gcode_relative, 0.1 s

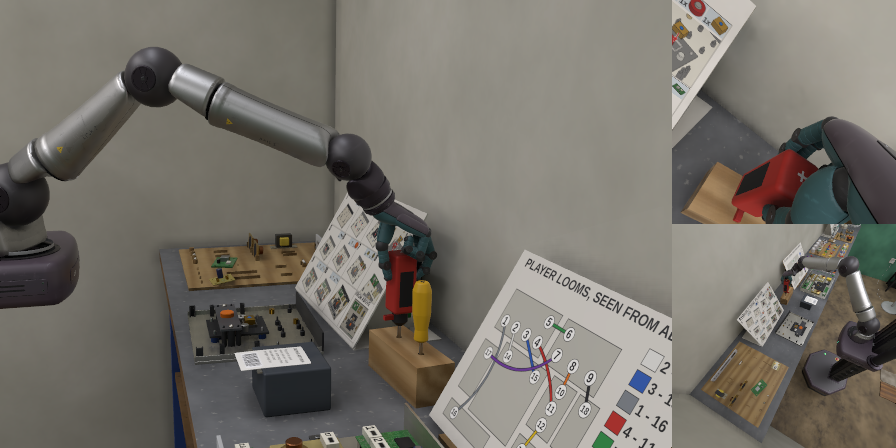R 716 -249 1012, -1 0 -100, 100 7 -1, 36, tips 14 20 124, 23 71 125, 6 72 125, -10 44 56, -22 41 51. Base. Camera 254 -1436 1368, 27 94 -21, 96 -27 1

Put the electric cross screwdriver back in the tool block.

G91 G1 X0.3 Y-0.3 Z-0.6 A0.0 B0.0 C0.0 S21.0
M100 (thumb) -1.5 -8.4 3.4
M100 (index) 0.6 4.4 1.2
M100 (middle) 0.3 4.2 1.4
